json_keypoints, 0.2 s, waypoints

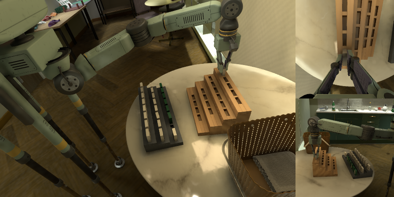R 893 43 911, 0 0 -100, -100 7 0, 11. Base. Camera 596 -577 1346, -9 75 -65, 98 -6 -19
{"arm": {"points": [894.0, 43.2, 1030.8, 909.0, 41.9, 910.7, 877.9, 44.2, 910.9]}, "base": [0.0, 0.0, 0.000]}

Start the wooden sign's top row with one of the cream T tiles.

{"arm": {"points": [893.9, 42.3, 1029.8, 916.4, 40.4, 909.7, 870.4, 43.8, 909.9]}}
